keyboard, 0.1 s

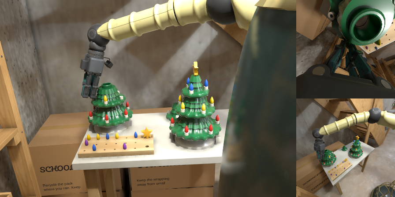R -257 334 956, -28 95 -13, 44 1 -90, 12. Base. Camera 504, -2 36 93, 100 6 0

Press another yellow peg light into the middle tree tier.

> z15
